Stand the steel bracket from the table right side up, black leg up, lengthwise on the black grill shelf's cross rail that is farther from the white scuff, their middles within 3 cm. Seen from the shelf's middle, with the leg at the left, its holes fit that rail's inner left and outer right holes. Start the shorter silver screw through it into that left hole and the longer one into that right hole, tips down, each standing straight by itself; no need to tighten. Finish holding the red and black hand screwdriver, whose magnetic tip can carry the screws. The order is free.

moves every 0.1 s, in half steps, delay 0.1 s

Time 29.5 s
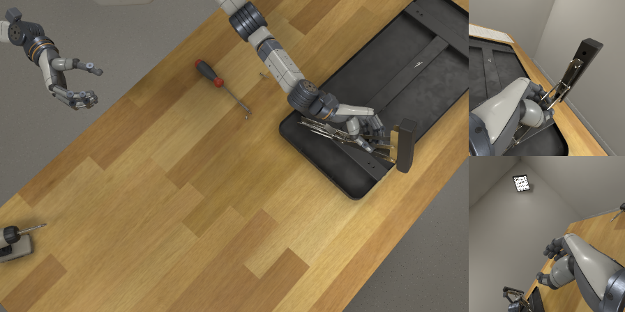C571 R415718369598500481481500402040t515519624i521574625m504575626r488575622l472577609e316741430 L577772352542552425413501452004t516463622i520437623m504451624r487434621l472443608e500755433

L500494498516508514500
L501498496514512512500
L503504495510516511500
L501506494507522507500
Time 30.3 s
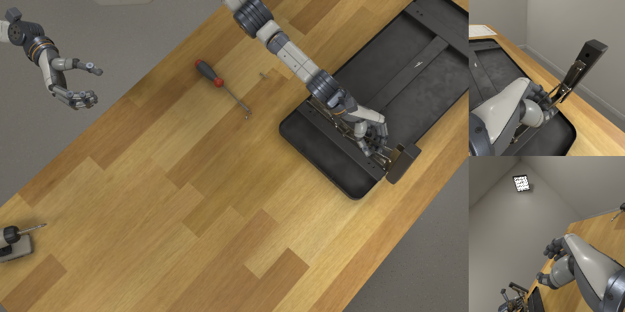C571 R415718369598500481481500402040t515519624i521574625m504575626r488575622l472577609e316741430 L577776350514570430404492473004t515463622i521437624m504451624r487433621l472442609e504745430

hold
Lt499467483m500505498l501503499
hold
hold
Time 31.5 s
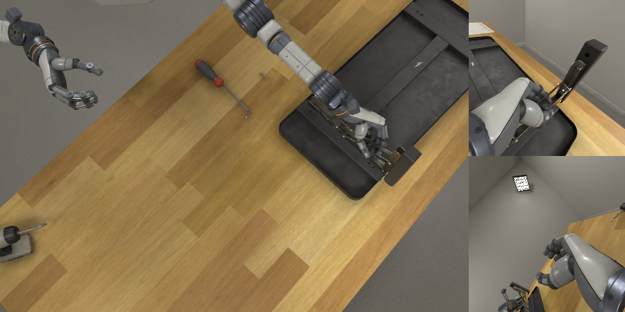C571 R415718369598500481481500402040t515519624i521574625m504575626r488575622l472577609e316741430 L577778349513571431405490472004t515463623i521438624m504451624r488433621l472442609e504743429

hold
hold
hold
R498504500 L498500502
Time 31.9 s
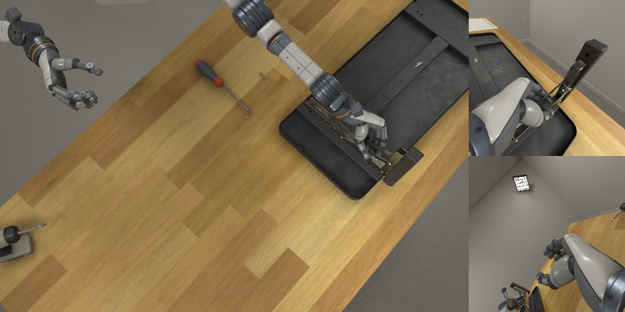C571 R415718369598500481481500402040t515519624i521574625m504575626r488575622l472577609e316741430 L577778349513572432406487468004t515463623i521437624m504451624r488433621l472442609e503739426

R498516500e500516500 L498510502e503518504
R498526500e500530500 L500522500e502528502
R498526502e500530498 L500524500e502528500
R498514502e500516498 L500512500e502516498
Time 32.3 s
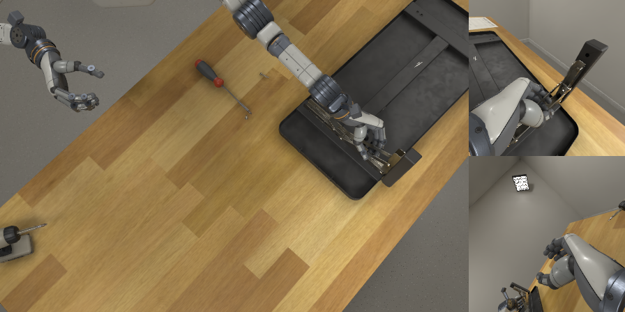C571 R415722369598500481481500402040t515519624i521574625m504575626r488575622l472577609e316745430 L577781349513572432406487468004t515463623i521437624m504451624r488433621l472442609e503743427

Lt499468484i500515495r501510496l502504499
hold
hold
R500502500
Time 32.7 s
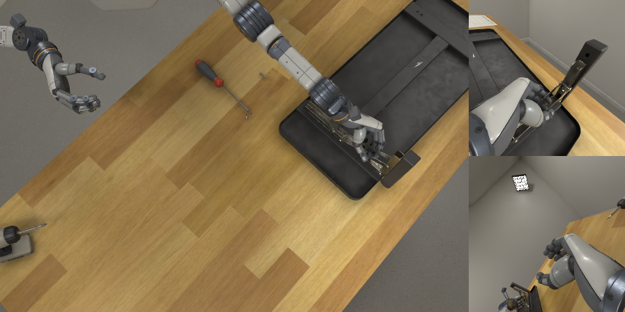C571 R415723369598500481481500402040t515519624i521574625m504575626r488575622l472577609e316747430 L577783349513572432406487468004t515463623i521437624m504451624r488434620l472443609e504745427

hold
L498500502
L498506502
L498506500500500498500
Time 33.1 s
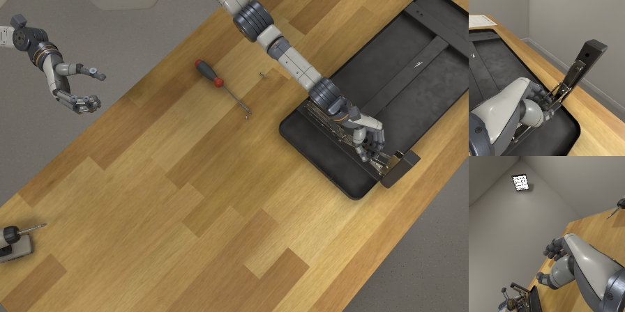C571 R415723369598500481481500402040t515519624i521574625m504575626r488575622l472577609e316747430 L577784349513572432406487468004t515463623i521437624m504451624r488434620l472443609e503745427

hold
hold
L500498500t499471486i500513495m501504498r500508497
Lt499486495i500506498m500502499r500504499l501501500
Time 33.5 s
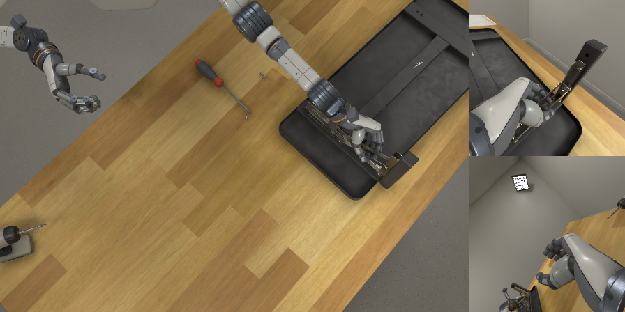C571 R415723369598500481481500402040t515519624i521574625m504575626r488575622l472577609e316747430 L576785349513572432406487469004t515463623i521437624m504451624r488434620l472443609e503746427

Lt500501500i500499500m500499500r500499500l500499500
Lt500503500i500498500m500497500r500497500l500497500
Lt500504500i500496500m500495500r500495500l499496500
Lt499513500i500486501m499475502r500487501l500485500
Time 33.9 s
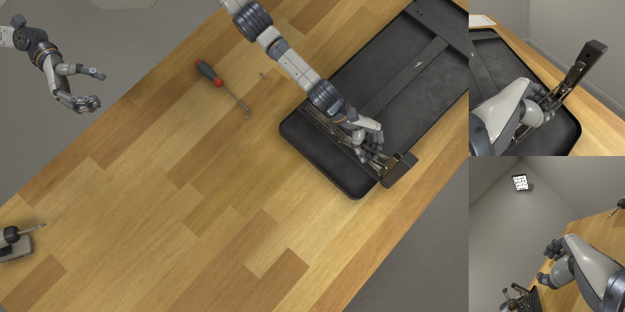C571 R415723369598500481481500402040t515519624i521574625m504575626r488575622l472577609e316747430 L576785349513572432406487469009t515466623i521435624m504449624r488432620l472442609e503745427

Lt500519501i500478501m500480501r500485501l499484501
Lt500514501i500483501m500485500r500491501l502486500
Li500496500m501487500r500500501l501491500
Li500507500m501489500r500504500
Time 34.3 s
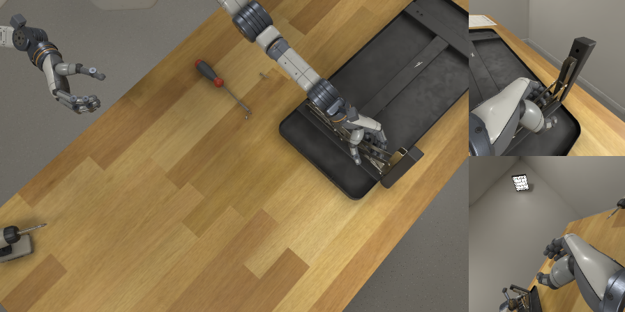C571 R415723369598500481481500402040t515519624i521574625m504575626r488575622l472577609e316747430 L576784349513572432406487469045t515482624i521415625m504430625r488418621l472425610e503745427

Li500509500m501489500r500504500
Li500510500m500488501
Li501508500m500488502
Li501506500m500488503r500504500
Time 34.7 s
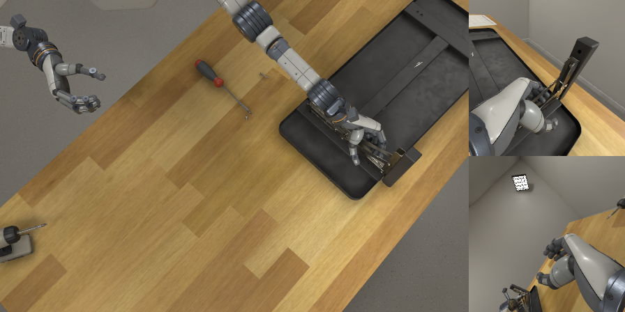C571 R415723369598500481481500402040t515519624i521574625m504575626r488575622l472577609e316747430 L576785349513572432406487469045t515484624i521421625m505427623r488419622l472420610e503745427

Lm500487503
Li500506500m499486503r500505500
L500502500m499486503r500506499
Li500507500m499485503e493506495
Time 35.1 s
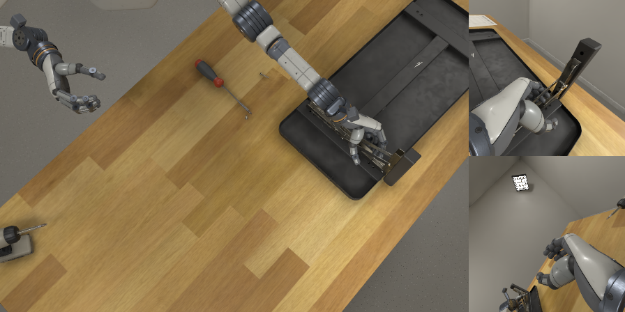C571 R415723369598500481481500402040t515519624i521574625m504575626r488575622l472577609e316747430 L576784349513572432406487469045t515484624i521421626m505426624r488419622l472420610e503745427

Lm499484503r500507499
Li500507499r500507499e488502490
L500504500m498483502r500508499
R500500500 L500504500i500507499m498482502e486500488
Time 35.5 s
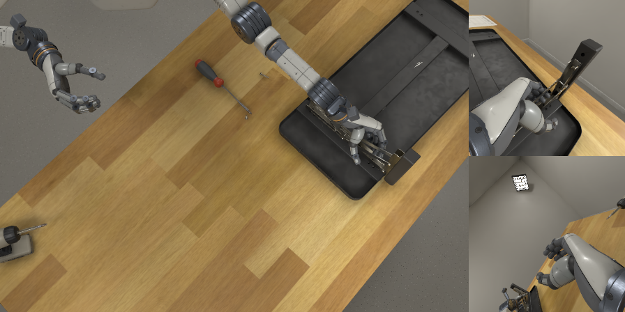C571 R415723369598500481481500402040t515519624i521574625m504575626r488575622l472577609e316747430 L577784349513572432406487469045t515484624i521422626m505426625r487420622l472420610e502746426

Lr500509499e486500486
L498504500m498481502
Lm498480502e488498490
L500506500r501510499
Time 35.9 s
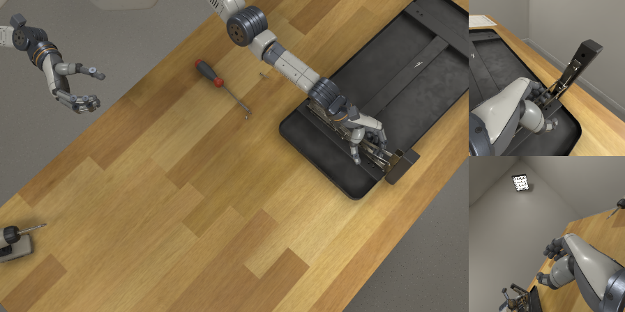C571 R415723369598500481481500402040t515519624i521574625m504575626r488575622l472577609e316747430 L577784349513572432406487469044t515484624i521423625m504426624r487420622l472420610e500746424

Lm498479502e490490487
L500506500m498478502r501511499
L498506500e490494487
Lm498477502e490492487
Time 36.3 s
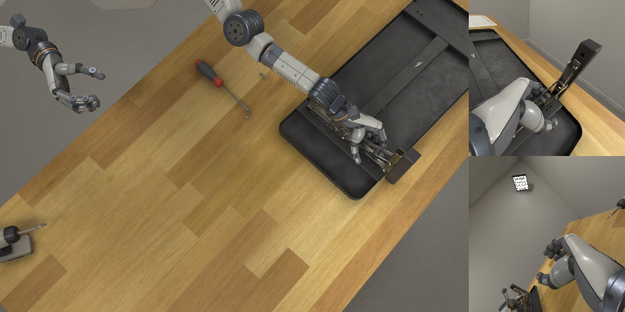C571 R415723369598500481481500402040t515519624i521574625m504575626r488575622l472577609e316747430 L577784349513572432406487469044t515484624i521423625m504426624r487420622l472420610e498744421

Lm498476502r501512498
Lm498475502e494490491
Lm497475502
L498506498m497474502r501513498e497488492
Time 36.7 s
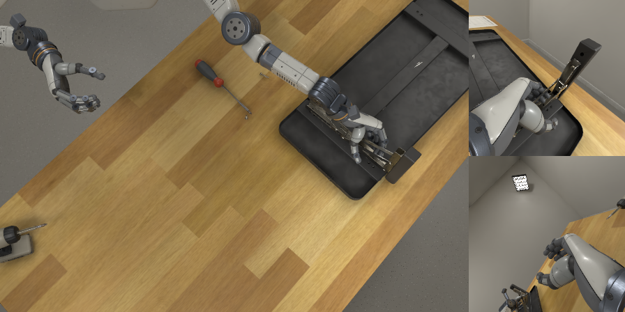C571 R415723369598500481481500402040t515519624i521574625m504575626r488575622l472577609e316747430 L577784349513572432406488469045t515484624i521423625m504426625r487420622l472420610e496742419

Lm497473502e499486494
L501504494r501513498
L503504491m497472502
L505504493m497471502r501514498
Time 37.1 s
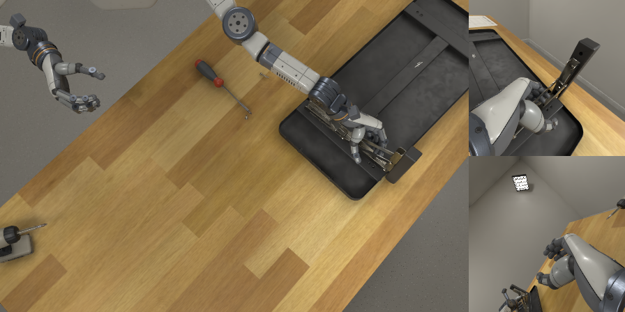C571 R415723369598500481481500402040t515519624i521574625m504575626r488575622l472577609e316747430 L577784349513572432406487469045t515484624i521422625m504426625r487420622l472420610e497739419

L503504493e543482529
Lm497470501e532486523
L500506500m497470501r501515497
Lm497469501
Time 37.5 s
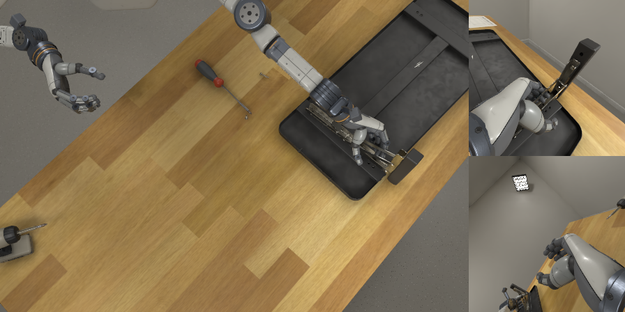C571 R415723369598500481481500402040t515519624i521574625m504575626r488575622l472577609e316747430 L578784348513572432406488469045t515484624i521422625m504425625r487420622l472420610e504736424

Li501507500r501516497
Lm497468501r502516497
Lt500495500i501504500m499489503r501508499l500503500
Li501502499m500500501r501502500
Li500501500m500503501r500501500l500503500
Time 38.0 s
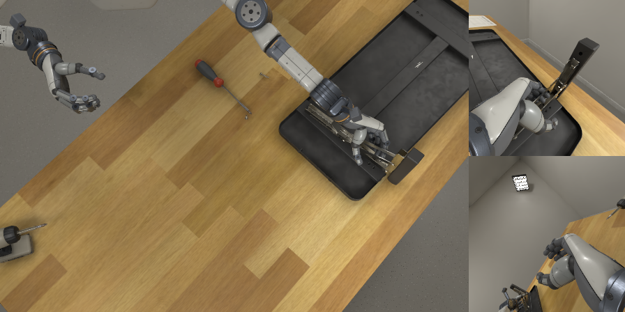C571 R415723369598500481481500402040t515519624i521574625m504575626r488575622l472577609e316747430 L577784348513572431406487469045t515483624i521421626m504426625r487420622l472421610e504736425

Lt500497500m500504500l500503500
Lt500497500m500505500l500504500
Lt500497500i500501500m499505500
Lt500497500m500505500l500504500
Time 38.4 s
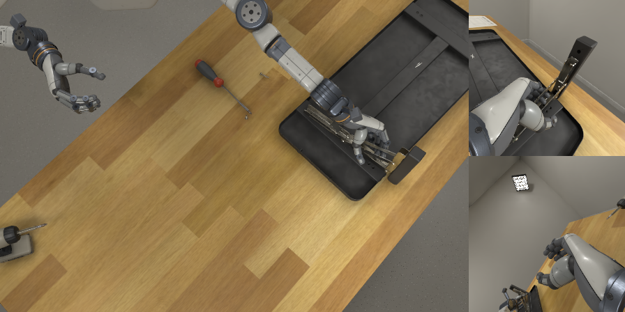C571 R415723369598500481481500402040t515519624i521574625m504575626r488575622l472577609e316747430 L578784348513572432406488469037t515478624i521421626m504431625r487421622l472425610e504736425

Lt500497500m500505500l500504500
Lt500497500m500505500l500505500
Lt500502500m500505500l500505500
Lm500505500l500505500
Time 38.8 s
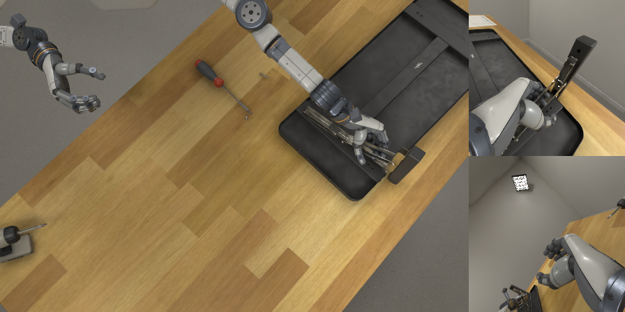C571 R415723369598500481481500402040t515519624i521574625m504575626r488575622l472577609e316747430 L578785348513572432406487469031t515475624i521421626m504437625r487421622l472430610e504736425

Lt500497500i500502500m500501500l500501500
Lt500492499i500504500m500501499r500501500
hold
Lt500494499i500505500m500503499r500501500l500501500
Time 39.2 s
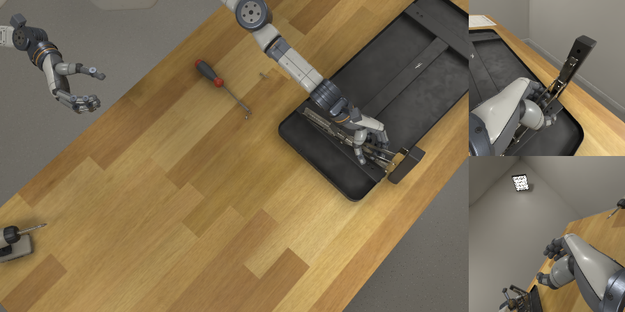C571 R415723369598500481481500402040t515519624i521574625m504575626r488575622l472577609e316747430 L578785348513572432406487469027t515473624i521422626m504439626r487421622l472434610e504736425

Lt500495499i500505499m500503499r500502500
Lt501494499i500505499m500503499l500502500
Lt501494498i500505499m500503499l501502500
Lt501494498i500504499m500503499r500502500
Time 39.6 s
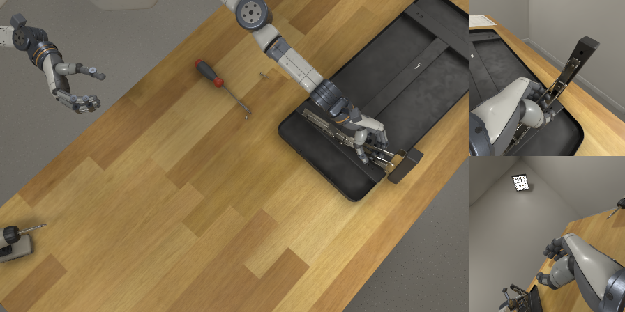C571 R415723369598500481481500402040t515519624i521574625m504575626r488575622l472577609e316747430 L578785348513572432406487469015t516465623i520427625m504442624r487423622l472435610e504736425

Lt500495499i500505500m500503500l500502500
Lt500496499i500504500m500503500r500502499
Lt500495499i500505500m500503500r500503499
Lt500492498i500506499m500504499l500502500
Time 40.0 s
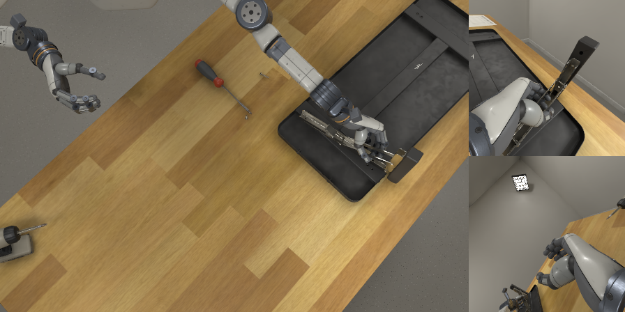C571 R415723369598500481481500402040t515519624i521574625m504575626r488575622l472577609e316747430 L578785348513572432406487469009t516461622i520430625m504444624r487425622l472437610e504736425

Lt500490497i500507499m500504499
Lt501489496i500507498m500505498l500502500
Lt501487495i500508498m500506498r500502500l500502500
L498500500500500500500t501486495
Lt501485494i500508499
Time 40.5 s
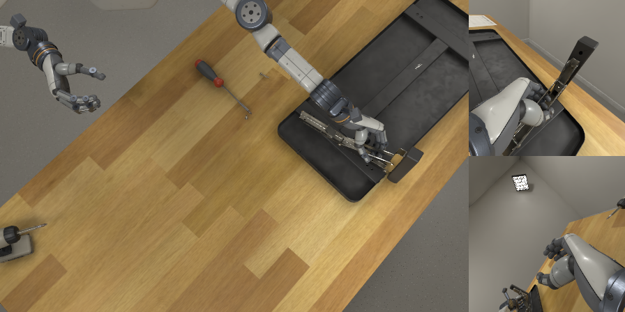C571 R415723369598500481481500402040t515519624i521574625m504575626r488575622l472577609e316747430 L578785348513572432406487469007t516461622i520432624m504445625r487427621l472440610e504736425

Lt501484494m501506498r500502500
L500500498t501484493i500510498m501507497
Lt501483492
Lt501482492i501512497r500502500
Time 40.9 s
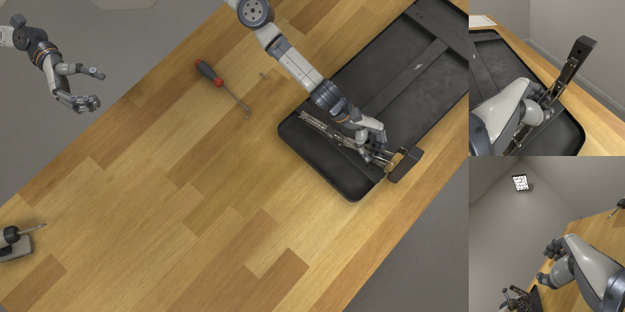C571 R415723369598500481481500402040t515519624i521574625m504575626r488575622l472577609e316747430 L578785348513572432406487469007t517460622i520431625m504446625r487428621l472440610e505736425

L500496498t500481492
L499482496t500480491i500512497m500507497r501503500e481506481
L497468496e450508458
L492456499t501478490i500513497e437498452
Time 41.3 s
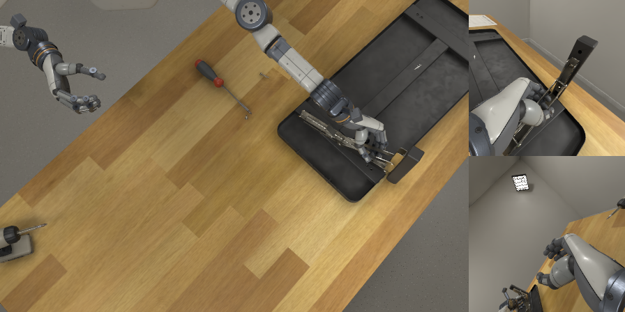C571 R415723369598500481481500402040t515519624i521574625m504575626r488575622l472577609e316747430 L577783348512572432406487469005t516460622i520432625m504447624r487429621l472440610e499737421

L486464512t502476488i500514496m501508497r500504499l500501500
L479462510
L475464506t503474487i500514496
L483472505t503473486m501509496
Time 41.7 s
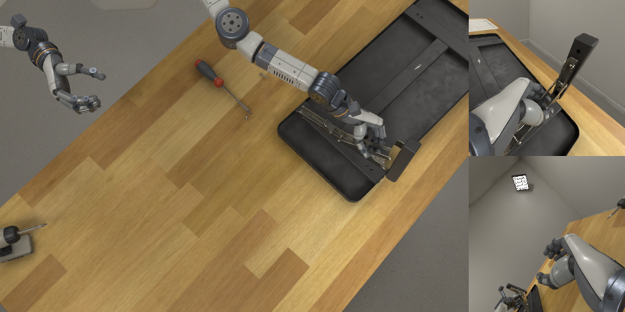C571 R415723369598500481481500402040t515519624i521574625m504575626r488575622l472577609e316747430 L574776349512572432406487469004t516460622i520434624m504447624r488430621l472441610e490735414

Lt503472485i501514496
hold
L500496502t503470484i500515496l501502499
Lt503469483
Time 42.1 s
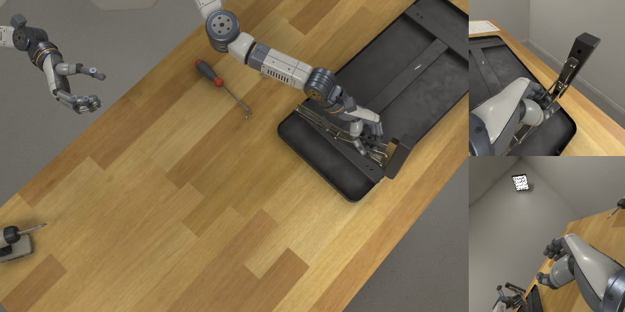C571 R415723369598500481481500402040t515519624i521574625m504575626r488575622l472577609e316747430 L572773349512572432406487469003t516460622i521434624m505449624r487429621l472441610e485734412

hold
L496496501500500500500t504468481i500516495m500509495r500505499
L473498498503506504500t504467480i500517495
L449498496505510505500
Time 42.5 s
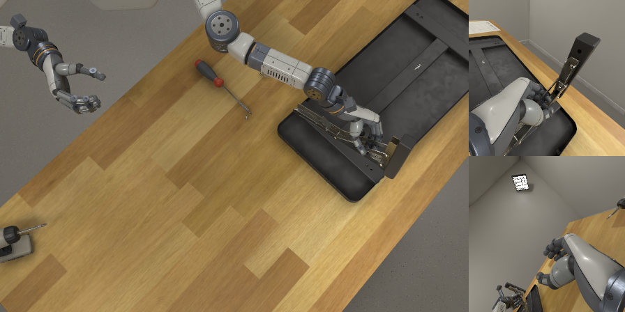C571 R415723369598500481481500402040t515519624i521574625m504575626r488575622l472577609e316747430 L572773349512572432406487469003t516459622i521434624m505449624r487429621l472442609e485734412

L437500496507512505500
L439500496507514505500
L445504497505512505500
L453508498505510505500
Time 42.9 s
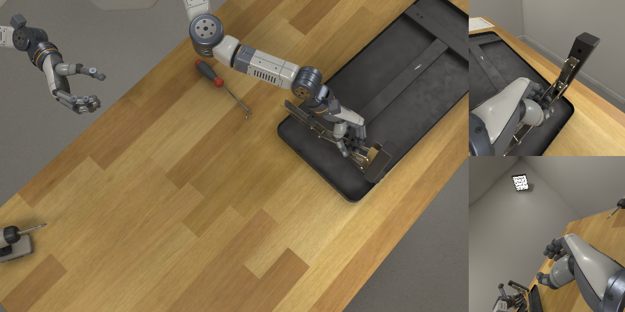C571 R415723369598500481481500402040t515519624i521574625m504575626r488575622l472577609e316747430 L558774348502576435404483478002t517459622i521434624m505449623r487429621l472442609e472732407

L469516499503506504500
L488522500e492504499
L496528503t503466480r501505499e500508500
L498526500
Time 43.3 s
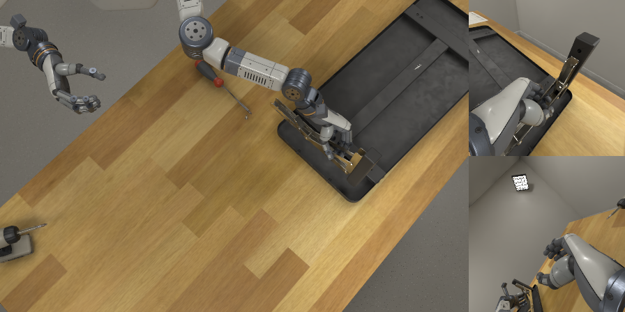C571 R415723369598500481481500402040t515519624i521574625m504575626r488575622l472577609e316747430 L553779348498577436404481481002t517459622i521434624m505449623r487429621l472442609e470733407

L500516502
hold
hold
hold
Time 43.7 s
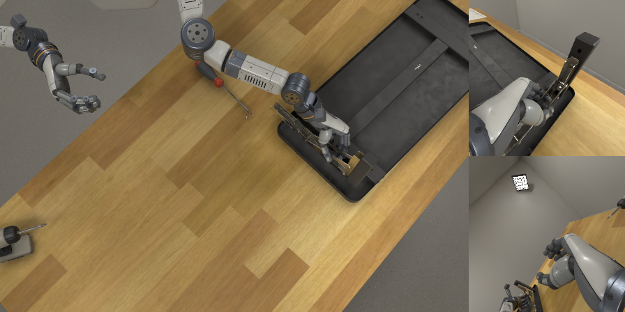C571 R415723369598500481481500402040t515519624i521574625m504575626r488575622l472577609e316747430 L552783348498576436404481481002t517459622i521434624m505449623r487429621l472442609e470735407

hold
L498502500499502496500
L496508503499500494500
L496506503
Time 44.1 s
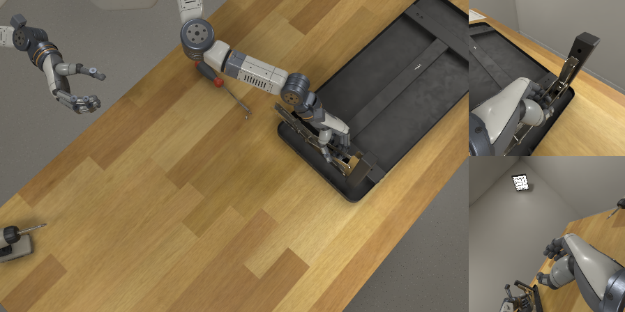C571 R415723369598500481481500402040t515519624i521574625m504575626r488575622l472577609e316747430 L552784348499576435403483481002t517459622i521434624m505449623r487429621l472442609e469736407

hold
hold
Lt502469482i499516496m499507497
L500498498502500502500t501478489i499510497m499505498r501503499l500501500
L500498498505500507500t500492497i500504499m500502499r500501500
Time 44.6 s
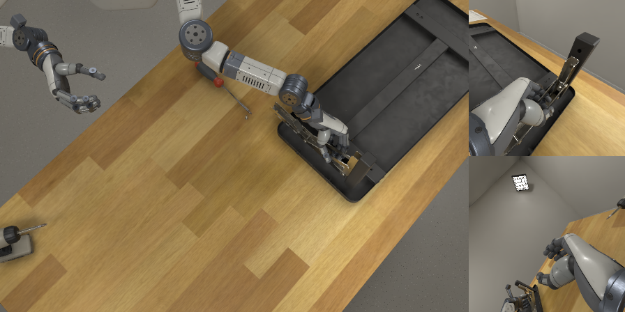C571 R415723369598500481481500402040t515519624i521574625m504575626r488575622l472577609e316747430 L552784348499576436403483481002t517459622i521434624m504449623r487429621l473442609e469736407

L500496498510500511500t500501500i501500500m501499500r500499500l500499500
L501494496514500514500t500503500i501497500m501497500r500497500l500497500
L503492495517500515500t500500499i500499500m500499500r500499500l500499500
L503494495517500515500t500501500i500498500m501498500r500498500l500497500
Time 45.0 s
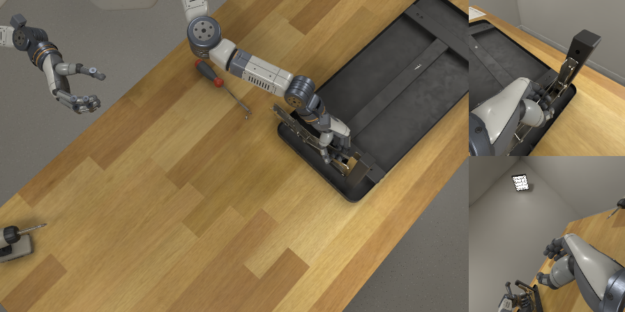C571 R415723369598500481481500402040t515519624i521574625m504575626r488575622l472577609e316747430 L552784347492581442405476479008t517462622i521432624m505447624r487427621l472439609e474734408

L503494495514500514500t500508501i500493501m501490500r500494500l500491500
L504494497510500511500t499514502i500491501m501484500r500496500l500490500
L502498500507500507500m499483500r500498500l501489500
L502500498t499510501m499489501r500502500
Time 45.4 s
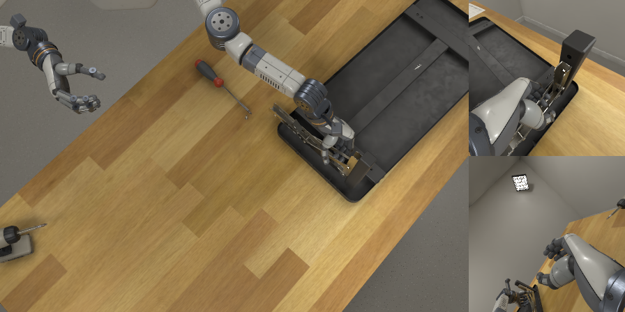C571 R415723369598500481481500402040t515519624i521574625m504575626r488575622l472577609e316747430 L553783347484586451408470476030t516473623i521424625m506432624r487423621l472429609e487731412

L502498498502500502500t499508501m499493501r500501500l500494500
Li500502501m499497501r500501500l500496500
L500498500500500502500t500506501i500500501m499495501r500498500l500495500
L500498500t500504500m499495501
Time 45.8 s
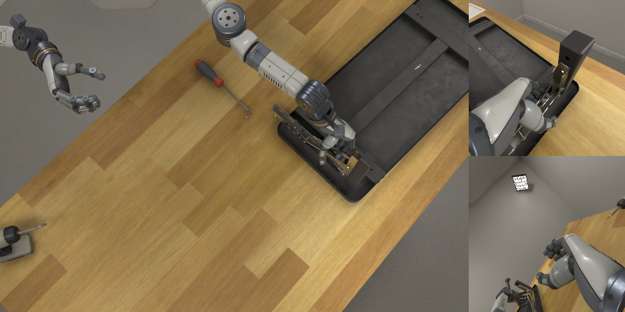C571 R415723369598500481481500402040t515519624i521574625m504575626r488575622l472577609e316747430 L553782347484586452408469476040t515480624i521424625m504426625r488424621l472423609e490730413

Li500499500m499494501
hold
Lt500503500i500497500m500492501r500497500l500497500
Lt500503500i500497500m500492500
L500500500m500492500
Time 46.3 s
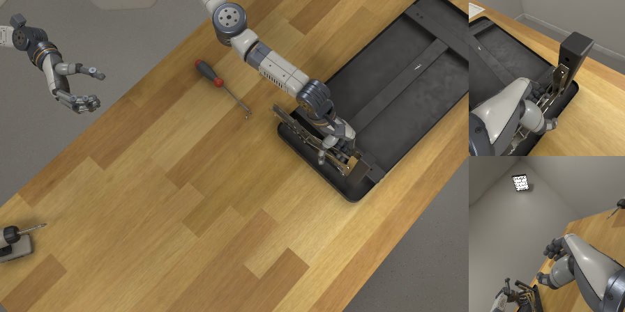C571 R415723369598500481481500402040t515519624i521574625m504575626r488575622l472577609e316747430 L553782347483586452408469476047t515484624i521423626m504423625r487422621l473420609e490730414

Lm500500499
Lt500504500i500496500m501500500r500496500l500496500
Lm500501500
hold
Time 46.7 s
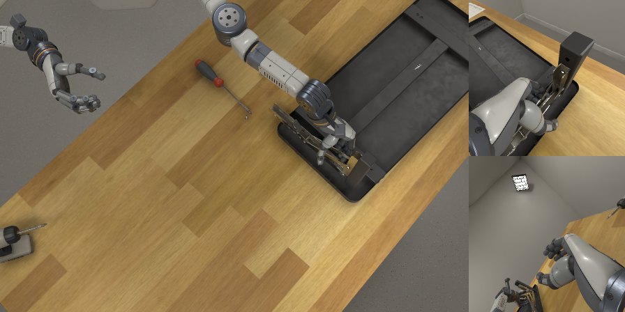C571 R415723369598500481481500402040t515519624i521574625m504575626r488575622l472577609e316747430 L553782347483586452408469476054t515487624i521419626m504417625r487419621l472416610e490730414

Lt500501500
hold
hold
L506498509t500502500i500498500m500498500r500498500l500498500
L509496517500498498500
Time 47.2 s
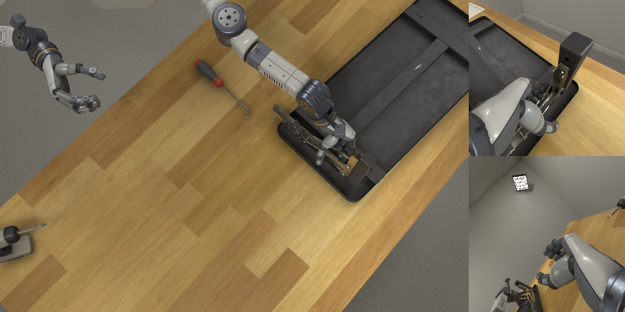C571 R415723369598500481481500402040t515519624i521574625m504575626r488575622l472577609e316747430 L553782347483586452408469476058t515490624i521417626m504417625r487416621l472414609e490730414

L502496514496494490500l500499500
L495500509494490479500
L491502508491488473500l500501500
L491502506491488473500l500500499
